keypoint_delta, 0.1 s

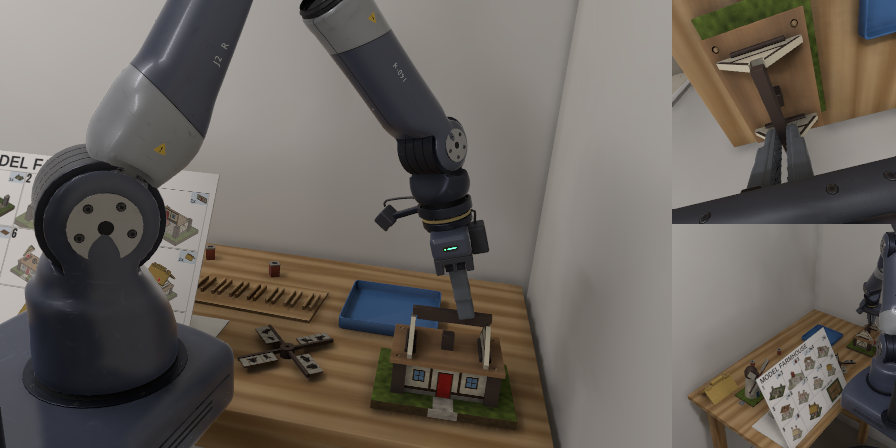R 195 350 728, 30 95 -4, 17 -1 99, 9. Base. Camera 1305, 2 32 95, 100 -6 0

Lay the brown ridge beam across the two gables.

R500505499501501510498501492 B500500500
